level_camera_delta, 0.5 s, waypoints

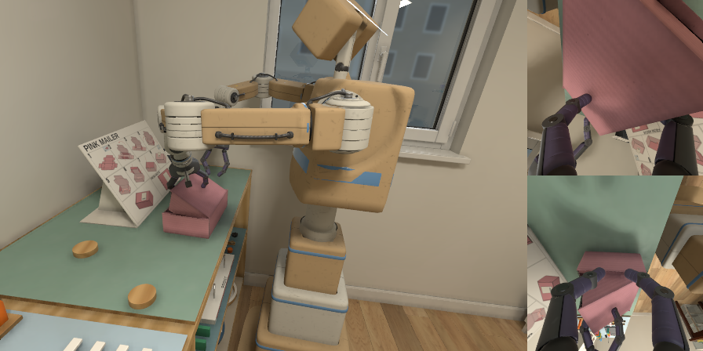R -163 401 990, -5 94 -34, 99 0 -13, 28, tips 0 -23 146, 0 22 147. L -217 404 834, 2 86 51, -91 23 -36, 70, tips 0 43 146, 0 -43 147. Base. Camera 530, 3 37 93, 100 -8 0

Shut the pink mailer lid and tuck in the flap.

R500495506497500500499t500502500i500500500 L502503498499500499496t500497500i500501500 B500500500
